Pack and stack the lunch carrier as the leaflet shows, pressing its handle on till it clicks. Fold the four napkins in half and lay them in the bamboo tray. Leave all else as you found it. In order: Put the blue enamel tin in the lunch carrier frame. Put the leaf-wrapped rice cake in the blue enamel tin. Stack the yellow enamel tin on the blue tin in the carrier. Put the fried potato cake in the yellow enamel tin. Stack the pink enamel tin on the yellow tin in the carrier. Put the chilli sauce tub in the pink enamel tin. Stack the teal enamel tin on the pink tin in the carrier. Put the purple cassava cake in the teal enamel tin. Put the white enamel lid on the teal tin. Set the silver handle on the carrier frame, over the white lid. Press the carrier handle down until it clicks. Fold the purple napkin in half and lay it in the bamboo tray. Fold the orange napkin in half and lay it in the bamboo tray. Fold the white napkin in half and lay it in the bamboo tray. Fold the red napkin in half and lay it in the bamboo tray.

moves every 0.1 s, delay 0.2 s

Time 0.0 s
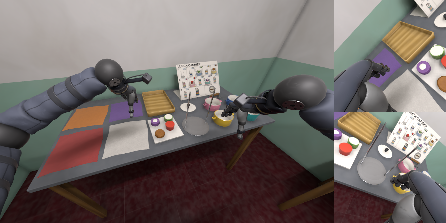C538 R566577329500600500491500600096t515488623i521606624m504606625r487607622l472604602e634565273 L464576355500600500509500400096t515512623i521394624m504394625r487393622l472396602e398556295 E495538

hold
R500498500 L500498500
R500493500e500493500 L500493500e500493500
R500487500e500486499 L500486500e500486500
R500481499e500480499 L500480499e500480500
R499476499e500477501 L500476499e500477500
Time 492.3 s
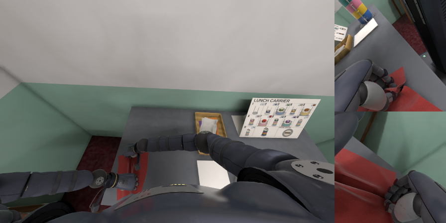C554 R446693297500600500400500507001t516544621i521559624m504561624r488559622l473561609e545617293 L454692256506600499400506507000t516460623i522445625m504451626r487453622l473451609e376587249 E491554

R497497500499500493500
R501497499500500496500t500498501i500499500m500501500r500501500l500501500
R504497499t499488503i500505501m500506501r500506500l500507500
R504498500t499482503i500508501m500509501r500509500l500508500
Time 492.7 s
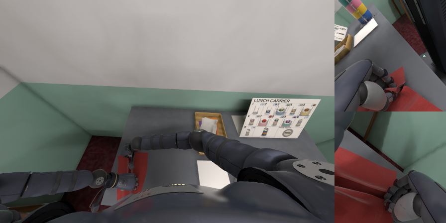C554 R445692298511599499401511507000t516545621i521558624m504558624r488558622l472559609e539614294 L454692256506600499400506507000t516460623i522445625m504451626r487453622l473451609e376587249 E491554

R504500500t499486502i500507501m500506501r500507500l500507500
R504500500500500501500t500488501i500508500m500507500r500508500l500508500
R504500499t500494500i500504500m500504500r500504500l500505500
R504500499500500503500t500492500i500508500m500508500r500508500l500508500
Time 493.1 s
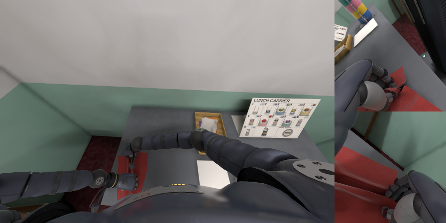C554 R446692297512599499401512507022t515529624i521566625m504566625r488566622l472568609e540614295 L454692256506600499400506507000t516460623i522445625m504451626r487453622l473451609e376587249 E491554

R505500500500500504500t500496500i500504500m500504500r500504500l500504500
R504500500500500504500t500492500i500508500m500508500r500508500l500508500
R502500500500500503500
R501501500500500502500m500504500
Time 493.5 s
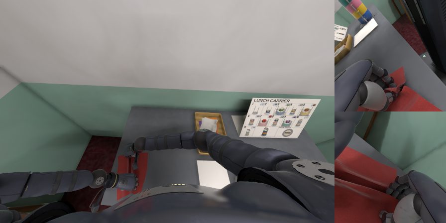C554 R448692297507600499400507507037t515521624i521573625m504573625r488574622l472576609e544615295 L454692256506600499400506507000t516460623i522445625m504451626r487453622l473451609e376587249 E491554

hold
hold
R500501499500500501500
R499502500
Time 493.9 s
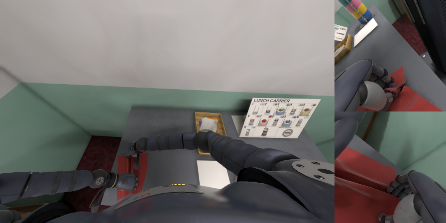C554 R448692297505600500400505507047t515516624i521578625m504578625r488579622l472581609e545616295 L454692256506600499400506507000t516460623i522445625m504451626r487453622l473451609e376587249 E491554

R499502500
R499501500500500499500t500501500r500497500l500497500
Rt500506500i500497500m500499500r500494500l500494500
R501500500500500498500t500504500m500497500r500497500l500498500
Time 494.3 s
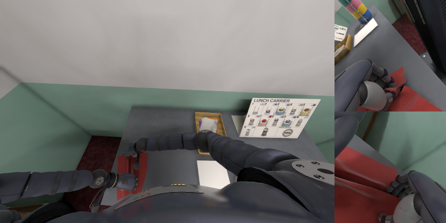C554 R448693297504600500400504507047t515516624i521578625m504578625r488579622l472581609e545616294 L454692256506600499400506507000t516460623i522445625m504451626r487453622l473451609e376587249 E491554

R502500500t500503500i500498500m500499500r500496500l500497500
R503501500t501507499i500496499m500497499r500497500l500497500
R503501500t500502500i500496500m500495500r500498500l500497500
R503501500t500503500i500496500r500497500l500497500
